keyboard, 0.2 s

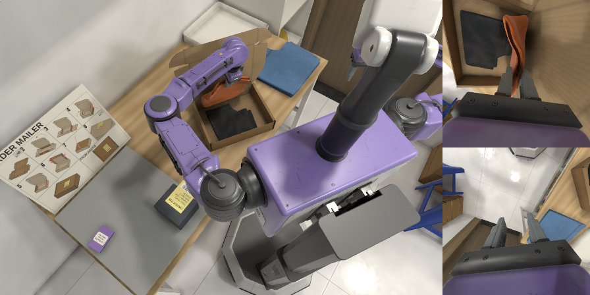R 483 819 710, 0 100 0, -100 0 5, 45. L 14 893 754, -11 97 23, -39 -25 88, 20. Base. Camera 1867, -1 89 46, 100 1 0

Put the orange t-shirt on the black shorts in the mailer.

L> d3 f23 s7 i2 j1 x9
